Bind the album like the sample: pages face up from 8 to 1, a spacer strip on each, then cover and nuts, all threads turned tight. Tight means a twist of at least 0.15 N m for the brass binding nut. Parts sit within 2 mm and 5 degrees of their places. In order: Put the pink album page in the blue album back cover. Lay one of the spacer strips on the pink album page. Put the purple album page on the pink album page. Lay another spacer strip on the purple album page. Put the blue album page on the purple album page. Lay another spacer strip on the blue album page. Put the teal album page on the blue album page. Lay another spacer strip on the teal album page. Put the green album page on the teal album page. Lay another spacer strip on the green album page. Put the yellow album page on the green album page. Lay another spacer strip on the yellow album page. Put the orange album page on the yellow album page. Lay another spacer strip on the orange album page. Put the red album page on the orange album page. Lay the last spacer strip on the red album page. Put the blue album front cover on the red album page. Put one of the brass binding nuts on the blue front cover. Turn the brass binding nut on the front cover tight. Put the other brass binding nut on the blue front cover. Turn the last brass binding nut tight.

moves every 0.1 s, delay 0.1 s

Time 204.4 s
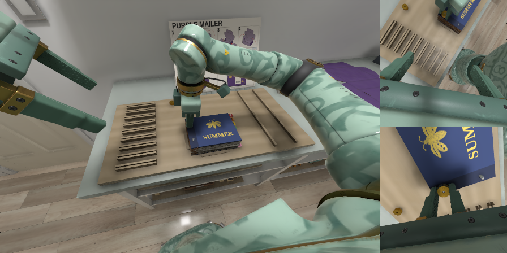C551 R499583322499600501504501400022e570546328 L459538294540588525552500415110e382504237 E479551

hold
hold
R500499499
R501499499500489499500
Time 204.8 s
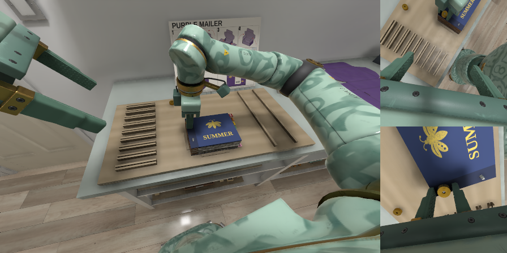C551 R499584322499600501505501400033e570546328 L459538294540588525552500415110e382504237 E479551

R502499499501467499500
R501499499501449500500
R501499499501442500500
R500499499501442500500
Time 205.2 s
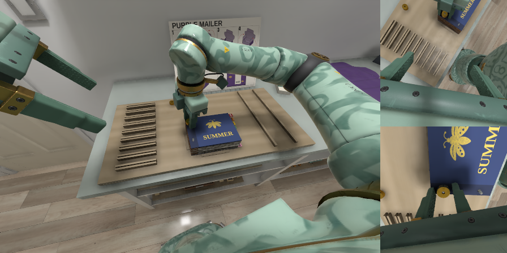C551 R499584322500600501562501421033e571541328 L459538294540588525552500415110e382504237 E479551

R500499500502442500500
R500499500502442500500
R500499499501442500500
R500499499501442500500
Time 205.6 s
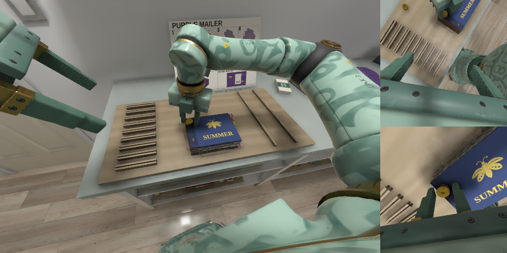C551 R499584322500600501600500493033e572535328 L459538294540588525552500415110e382504237 E479551

R500499500501442500500
R500499499501442500500
R500499499501442501500
R500500499501442501500
